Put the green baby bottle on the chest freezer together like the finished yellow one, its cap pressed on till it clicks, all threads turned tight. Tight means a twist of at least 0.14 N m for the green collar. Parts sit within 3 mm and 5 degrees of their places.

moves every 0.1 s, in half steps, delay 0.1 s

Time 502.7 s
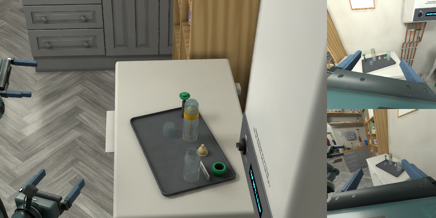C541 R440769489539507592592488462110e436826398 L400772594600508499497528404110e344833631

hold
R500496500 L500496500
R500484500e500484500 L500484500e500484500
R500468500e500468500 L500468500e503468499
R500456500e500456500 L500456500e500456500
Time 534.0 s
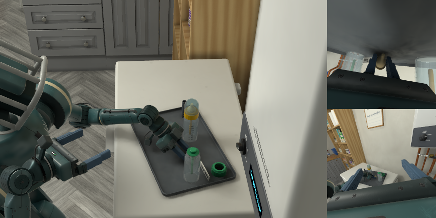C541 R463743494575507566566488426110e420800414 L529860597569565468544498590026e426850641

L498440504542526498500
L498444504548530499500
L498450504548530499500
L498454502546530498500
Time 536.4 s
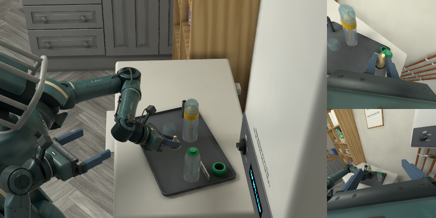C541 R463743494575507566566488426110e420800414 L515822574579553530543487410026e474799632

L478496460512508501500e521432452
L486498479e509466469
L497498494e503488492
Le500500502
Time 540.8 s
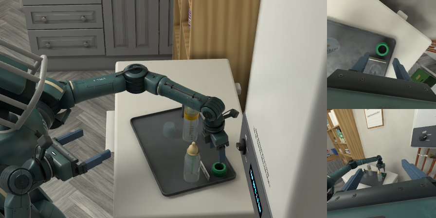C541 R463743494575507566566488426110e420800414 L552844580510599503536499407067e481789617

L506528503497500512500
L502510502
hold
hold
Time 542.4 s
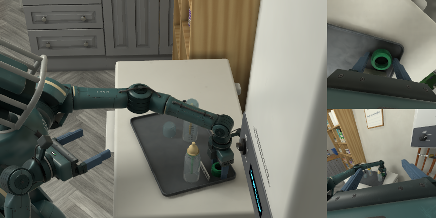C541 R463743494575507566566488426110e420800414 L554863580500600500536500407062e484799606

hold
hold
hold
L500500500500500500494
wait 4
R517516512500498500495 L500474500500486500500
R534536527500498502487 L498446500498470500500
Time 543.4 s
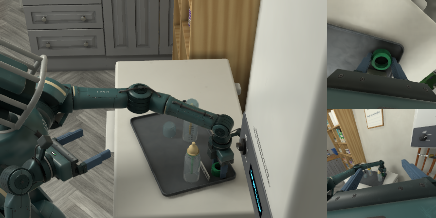C541 R463743494575507566566488426110e420800414 L554863580500600500536500407053e484799606

R547552539500498504500 L496428500498446500500
R554562545500496502491 L492424501498422502500e498460516
R558570550500494502500 L488426501500412502500e494458516
R555574552500494504491 L486430503500410500500e494462520
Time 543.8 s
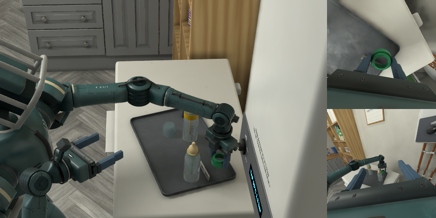C541 R472753502573509568568489428088e424807418 L553849581500600500570499428053e483792609

R553574551499494506500 L482430502498408500500
R549574551500494504492 L480428502498408500500
R547576551498494504500 L480432498498410502500
R547576551497494506492 L482436494498410502500
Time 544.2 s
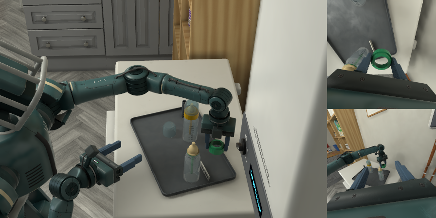C541 R484770513569511571572491431072e429818425 L550833581501600500599499489053e482785614

R549574551499494506500 L483442490500410500500e496468502
R547576551500494504500 L483448488500408500500e496472502
R546578549500494504500 L483452484498408500500e496476500
R545578551499494506503 L482458478498412500500e496476496
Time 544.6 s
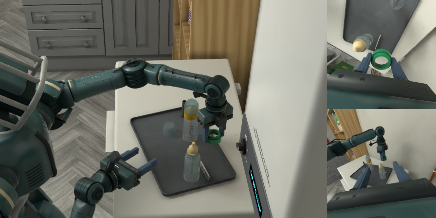C541 R494787525565514574575493435064e432828434 L546820579500600500584499555053e481778615

R543578550499492506500 L474474473498418500500
R541578550499492506500 L468490473500426500500
R541580550497494506500 L466506479498440502500
R539580550498494504500 L467516483498456502500
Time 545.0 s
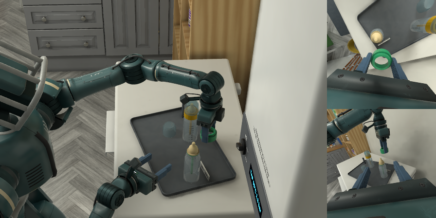C541 R504804536560518578579496439067e433835442 L541814574501600501536499593053e480775616

R537582552500494504500 L481512490500476502500
R537582552500494504504e510512537 L494504497500492500500
R537582550500494504500e514506538
R537580550500496504500e516506540
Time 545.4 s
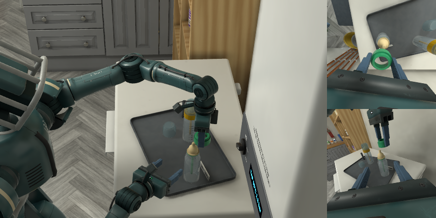C541 R512822548556520580582498443071e436839451 L536816572500600500516500599053e479776619

R535578550500496504500e516506544
R534572545500496504500
R529558535
R520540524
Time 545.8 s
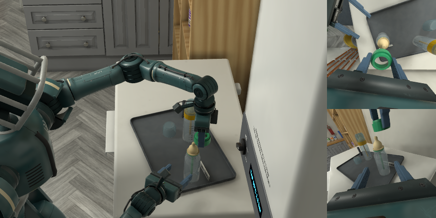C541 R520840559552522582584500446071e439840460 L536816572500600500516500599053e479777619

R509520511500500500500
hold
hold
hold
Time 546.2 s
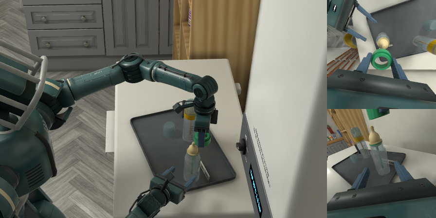C541 R522845562552522582585500447071e440840464 L536816572500600500516500599053e479777619

R502500500
R504502504 L496502500
R510512521 L480508502
R518524538 L465520507
R525528549500498502500 L469538509
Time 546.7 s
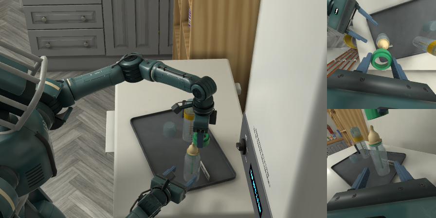C541 R523846564552522582585500447071e441840466 L534817572500600500516500599053e478777621

R527530551 L482552504
R528524547 L492548501
R524516541 L498538500
R519510530 L500528500e500504502
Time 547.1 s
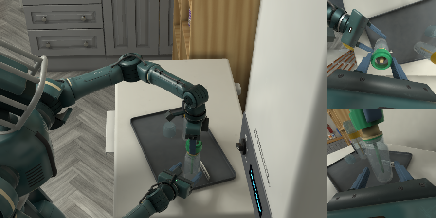C541 R529852574551523583585501447071e444839480 L529827573500600500516500599053e477782627

R514506521 L500522500
R507504511 L500516500
L500520500
hold
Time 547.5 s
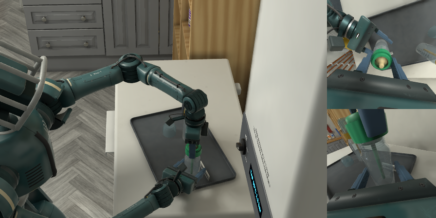C541 R532854580551523583585500447071e445837487 L529831573500600500516500599054e477783627

R502500500500500500480
L500506502
hold
hold
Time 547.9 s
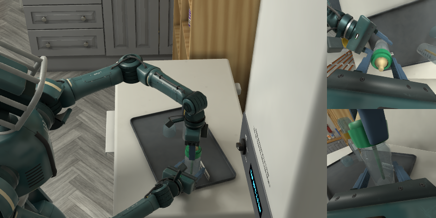C541 R532854580551523583585500447059e445837487 L529832573501600500516500599053e477783627

hold
R500502500
R500502500500500500493
R500502500500500500504
hold
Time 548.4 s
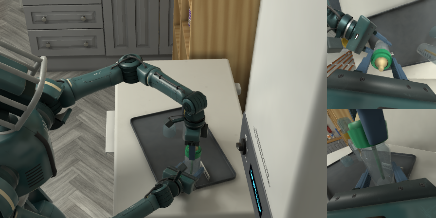C541 R532854579551523583585500447055e445837487 L529832573501600500516500599053e477783627

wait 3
L500506502502544502500
L500506500502588502500
L500506500502604502500
L500506502502604502500e502498496
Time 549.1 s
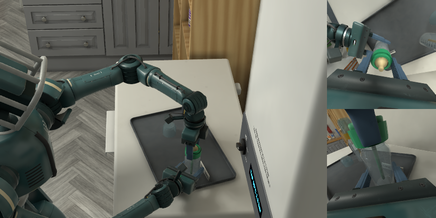C541 R532854579551522583585500447055e445837487 L529832573501600499546500589053e477784627

L500506502504606500500
L502506500504606500500
L502506500504604500500
L502506502502604498500
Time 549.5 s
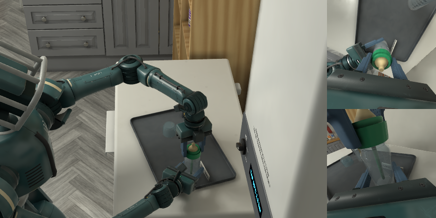C541 R532854579552522583585500447055e445838487 L529832573500600499596501529053e477784627

L502506500502606498500e500496500
L502506500502606498500
L502504500502606498500
L502504500500606500500
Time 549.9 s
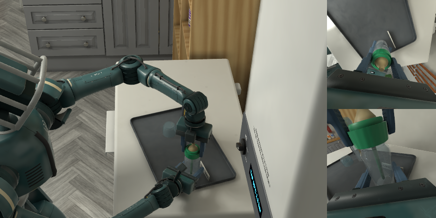C541 R532854579552522583585500447055e445837487 L529833573499600500588501453053e477784627

L502504500500606500500
L500504500500604498500e500500502
L500504500502606498500
L502502500502606500500
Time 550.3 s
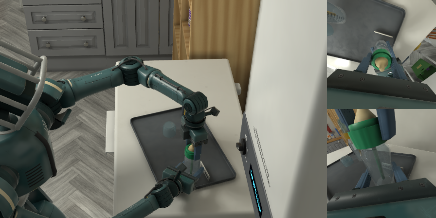C541 R532854579552522583585499447055e445837487 L529833573500600500529500404053e477785627

L502502500502606500500
L500502500500598500500e500496500
L500502500500560498500
L500502500502522498500
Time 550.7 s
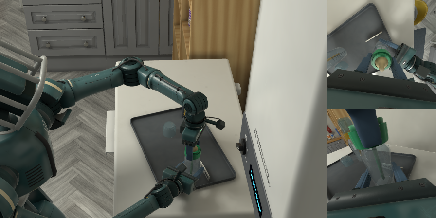C541 R532854579552522583585500447055e445837487 L529833573499600499453499412053e477786627

hold
hold
L502502502500498500511
hold
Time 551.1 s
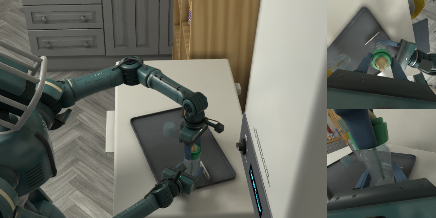C541 R532854579552522583585500447055e445837487 L529833573500600500445500417053e477785627

hold
hold
L500500500500492498500
L500498500500454500500
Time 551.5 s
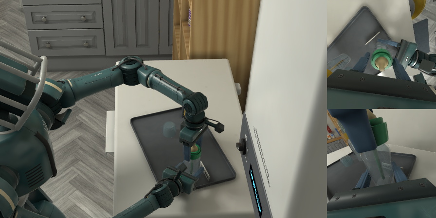C541 R532854579551523583585500447055e445837487 L529833573500600500446500416064e477785627

L502498500500414500500
L502500500500396500500
L500500500500394500500e498496502
L500500500500392500500
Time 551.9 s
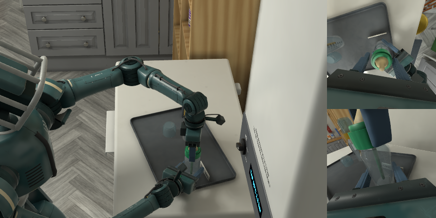C541 R532854579551523583585500447055e445837487 L529833573500600500486500401064e477786627

L500500500498392500500
L500502500498392500500e500494500
L500502500500392500500
L502500500500392500500
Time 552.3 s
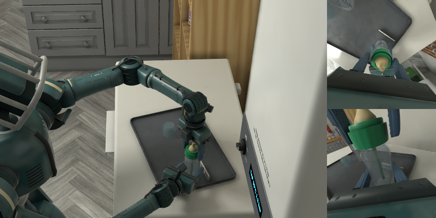C541 R532854579551523583585500447055e445837487 L529833573500600500571500429064e477785627

L502500500498392500500
L500500500498392500500
L500500500500392500500e500492498
L500500500500392500500
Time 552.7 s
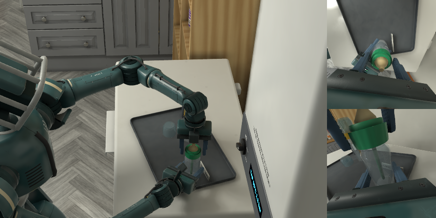C541 R532854579551523583585500447055e445837487 L529833573500600500600500493064e477785627

L500500500498394500500
L500500502498394500500
L500500502500392500500e500496500
L500500500500390500500
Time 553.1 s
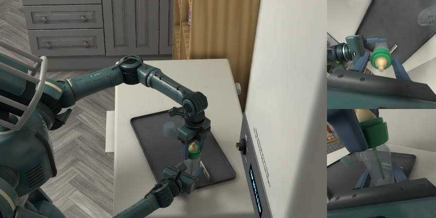C541 R532854579551523583585500447055e445837487 L529833573500600500566500575064e477785627

L500500498498392500500
L500502500498394500500e498492502
L500502502498392500500
L500500500500392500500
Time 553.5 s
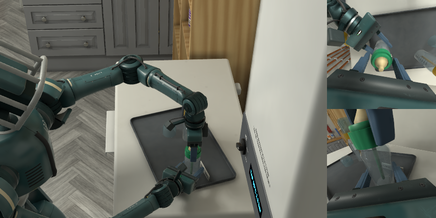C541 R532854579551523583585500447055e445837487 L529833573500600500490500600064e477783627

L500500500500392500500
L502500500498392500500e500496500
L500500500498392500500
L500500500498392500500
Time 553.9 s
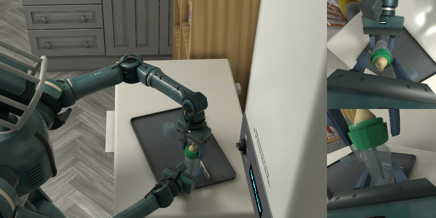C541 R532854579551523583585500447055e445837487 L529833573500600500427500568064e477783627

L500500500500400500485e500492498
L502500500500438500500
hold
L500502500500498500500
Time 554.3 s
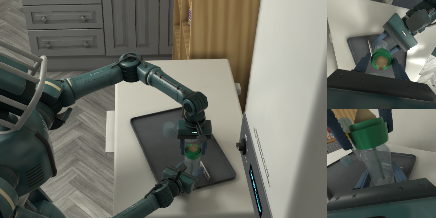C541 R532854579551523583585500447055e445837487 L529833573500600500400500497055e477782627

L500502500500508500500
L500502500500546500500
L500502500500586500495
L500502500502604500500
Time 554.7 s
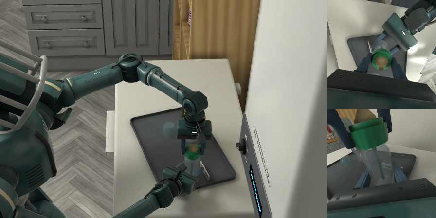C541 R532854579551522583585500447055e445837487 L529833573500600500400500503053e477782627

L500502500502606500500
L500502500502608500500e498498502
L502502502502608500500
L502502502502608500500
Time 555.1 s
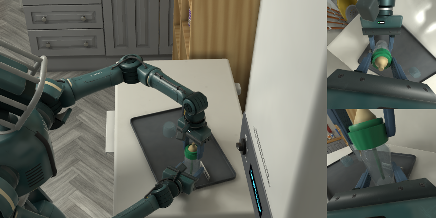C541 R532854579552522583585500447055e445837487 L529833573500600500439500579053e477783627

L502502502502608500500
L500502500502608498500e500498500
L500502500502608498500
L502502502502606500500
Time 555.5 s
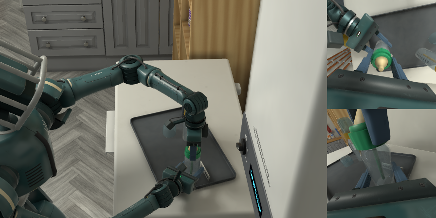C541 R532854579552522583585500447055e445837487 L529833573500600500516500599053e477784627

L502502502502608500500
L502502502502608498500e502500498
L502502500502608498500
L502502500502608498500
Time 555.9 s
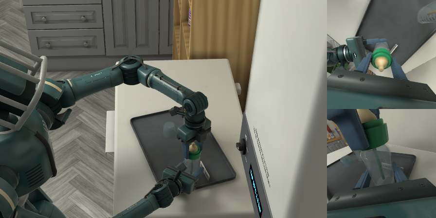C541 R532854579552522583585500447055e445837487 L529833573499600499583501556053e477785627

L502502500502608498500e498498502
L502502500502606496500
L502502500502606496500
L502502500500608498500
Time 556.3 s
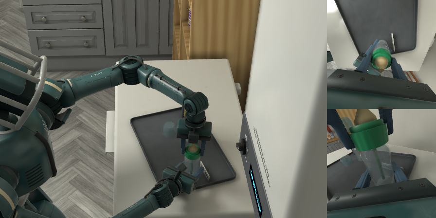C541 R532854579552522583585499447055e445837487 L529833573499600500598501478053e477785627

L502502500500608498500e498500504
L502502500500608498500
L502502500500608498500
L502502500500608498500
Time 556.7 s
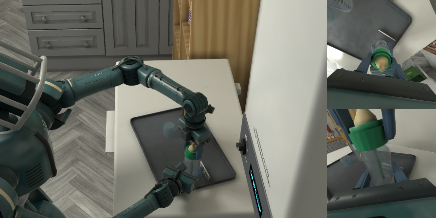C541 R532854579552523583585499447055e445837487 L529833573499600500551501414053e477785627

L502502500500608498500e498496504
L502502500500608500500
L502502498500602500500
L502502500500564500500
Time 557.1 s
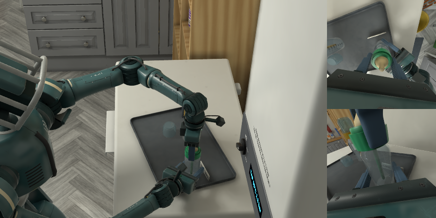C541 R532854579551523583585500447055e445837487 L529833573500600501472500404053e477785627

L500502500
hold
hold
L502502500500500500511
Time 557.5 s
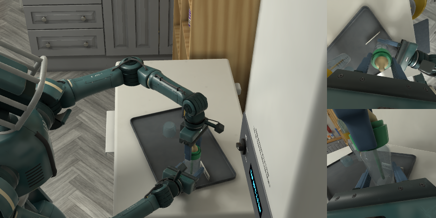C541 R532854579551522583585500447055e445837487 L529833573500600500446500416053e477786627

hold
hold
hold
L500500500500492500500
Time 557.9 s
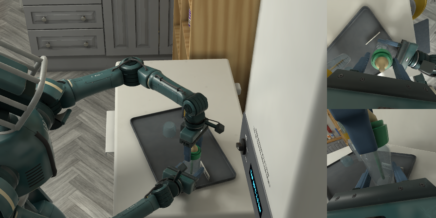C541 R532854579551523583585500447055e445837487 L529834573500600500446500416064e477786627

L500500500498454500500
L500500500498414500500e500494500
L500498500500396500500
L502498498500394498500
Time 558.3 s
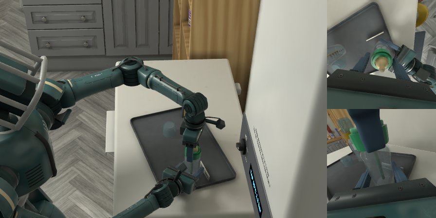C541 R532854579551523583585500447055e445837487 L529834573500600500477500403064e477786627

L500500500498392498500
L500502500498392500500e498496504
L502502500500392502500
L502500500500392500500
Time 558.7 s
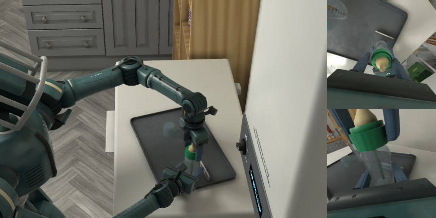C541 R532854579551523583585500447055e445837487 L529833573500600500555500416064e477785627

L500500500500392500500
L500500500498392500500e498494502
L500500500498392500500
L500500502500394500500
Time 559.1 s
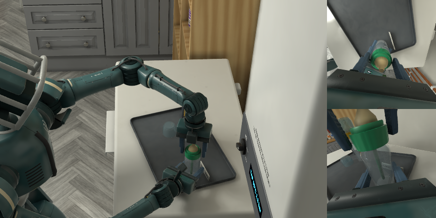C541 R532854579551523583585500447055e445837487 L529833573500600500599500484064e477785627

L500500502500392500500
L500500500498392500500e500494500
L500500500498392500500
L500500500500392500500
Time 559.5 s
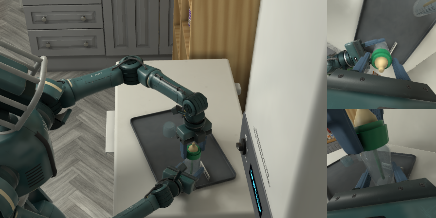C541 R532854579551523583585500447055e445837487 L529833573500600500580500560064e477785627

L500502500500392500500
L500500500498392500500e500494500
L500500500498392500500
L500500500498392500500
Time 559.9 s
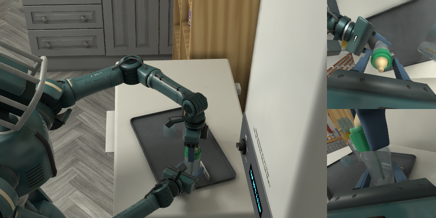C541 R532854579551523583585500447055e445837487 L529833573500600500510500599064e477784627

L500502500500392500500
L500502500500392500500e500490498
L500500500498392500500
L500498500498394500500
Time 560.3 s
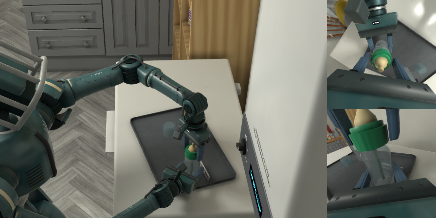C541 R532854579551523583585500447055e445837487 L529834573500600500434499575064e477783627

L500500500500392500500
L502502500500400500487
L502500500498438500500
L500500500
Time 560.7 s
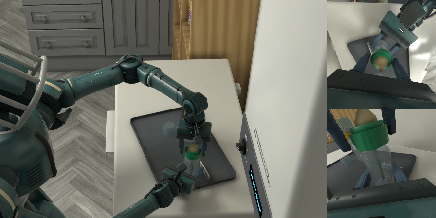C541 R532854579551523583585500447055e445837487 L529833573500600500401500514064e477783627

hold
L500500498500508500495
L500500500502546500500e500494498
L500502500502588500500
